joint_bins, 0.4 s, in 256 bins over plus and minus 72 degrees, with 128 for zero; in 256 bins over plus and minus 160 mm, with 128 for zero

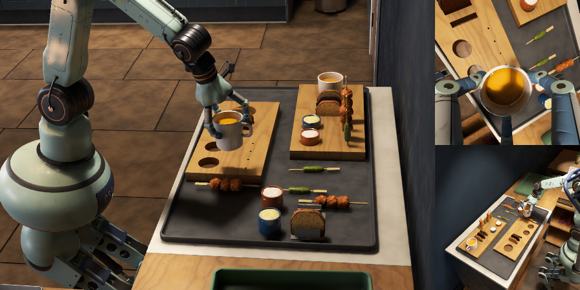R joints 16 -1 114 22 46 26, 425 -62 989, 27 16 -95, 56 -83 2, 73, tips 0 -48 146, 38 21 146, -38 20 146. Torso joints 179. Base. Camera 717 -1623 1837, -18 85 -50, 98 16 -7

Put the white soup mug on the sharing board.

117 129 126 128 134 110 105 128 128 128 128 128 128 128 128 128 128 128 128 128
